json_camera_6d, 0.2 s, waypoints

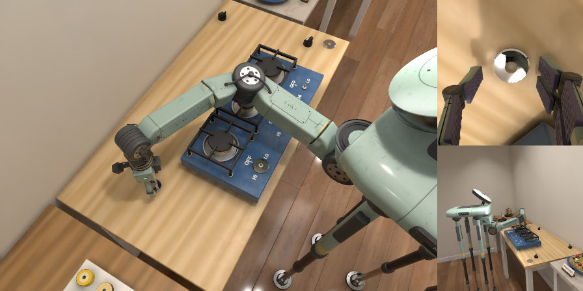R -211 115 1024, 1 50 87, -16 -86 49, 68. Base. Camera 983, 0 -50 -87
{"arm": {"position": [-0.211, 0.115, 1.024], "rotation": [-0.986, 0.146, -0.074, -0.164, -0.856, 0.490], "gripper": 0.068}, "base": [0.000, 0.000, 0.000]}

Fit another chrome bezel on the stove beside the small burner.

{"arm": {"position": [-0.212, 0.120, 1.036], "rotation": [-0.986, 0.146, -0.074, -0.164, -0.856, 0.490], "gripper": 0.068}, "base": [0.000, 0.000, 0.000]}
